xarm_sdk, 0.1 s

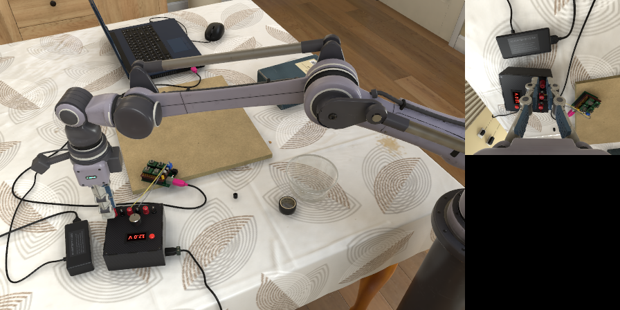R 659 153 82, 0 0 -100, 49 -87 -1, 14. Camera 242 555 715, 26 -68 -69, -93 -36 -1
arm.set_servo_cartesian([658.5, 153.1, 82.4, -179.7, 0.0, 29.4])
arm.set_gripper_position(112)

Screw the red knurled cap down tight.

arm.set_servo_cartesian([656.0, 155.7, 82.4, -179.7, 0.0, 59.6])
